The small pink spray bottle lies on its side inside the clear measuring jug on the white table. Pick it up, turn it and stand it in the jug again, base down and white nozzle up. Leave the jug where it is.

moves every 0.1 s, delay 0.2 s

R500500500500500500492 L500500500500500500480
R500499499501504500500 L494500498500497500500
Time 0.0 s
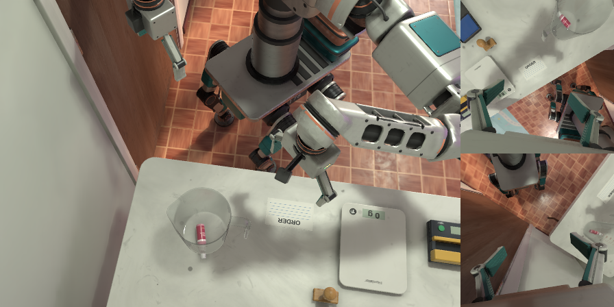C566 R463709406500600500560500420144e439637486 L540729339500600500440500580144e620689345

R500498498502509501482 L484501494500492501460
R500496497503515501500 L473502490500486501462
R500496497503519502500e506504491 L465502487500482501500
R500496497503517501500e500510492 L469501489499484501500e469508488
Re495514493 L481500494
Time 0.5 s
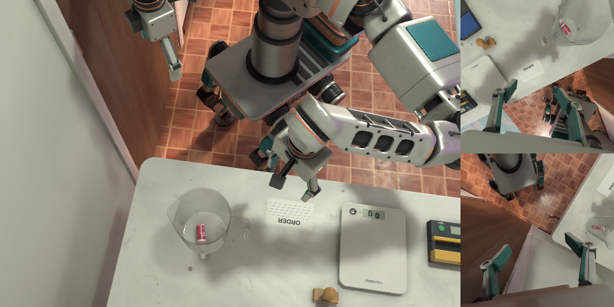C566 R463708405499600503547503412126e441637484 L533730336499600500430499571095e612694342

R500499499501504500500e492515496
R501498499500504501490e494512496 L493500497500496501471
R500497498501511501500 L481501493500489501500e483499494
R500495496502518501480 L468501488500483502460e473500492
R501495496503522500500e505507491 L461501485499480502472
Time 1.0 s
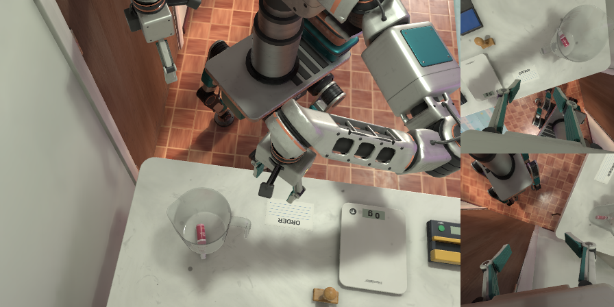C566 R463707405499600505534505406122e439642482 L526730334498600500421499561066e605695339

R501493495503523500488e504510490 L460501484498479502483
R501494496503523499500e500516489 L460502485498478502500
R499493494503523500489e502514491 L459502485498478502500
R500493495502523499500e501512491 L460501485498478503500
R501492495502523499488e502511492 L461501485498479503500
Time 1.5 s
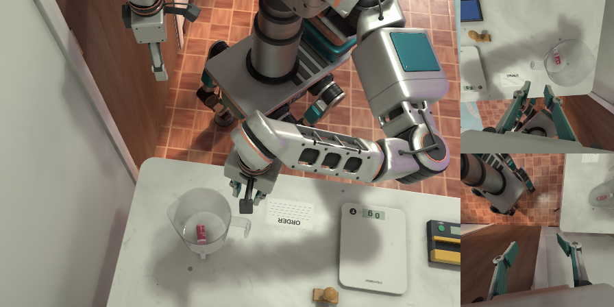C566 R463704403502599510501510400085e440646478 L508730327497600498406498533035e589695336

R501493494502523499500e504508493 L462502485498479503500
R501493494502523498489e503508494 L463503485498479503500
R501493493502522498500e504507494 L465502486497480503500
R501493495501520498495 L469502488497482503500
R501494496501516498500 L475502491498486503500
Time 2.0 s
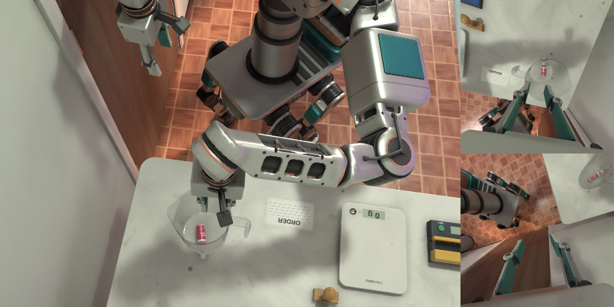C566 R464701400508599511466513407063e442650474 L492731321495600494400495502035e573696335

R501496497501511499500 L483502494498490502500
L492501497499495502500
R501499499500502500500 L497500499499498501500
hold
hold
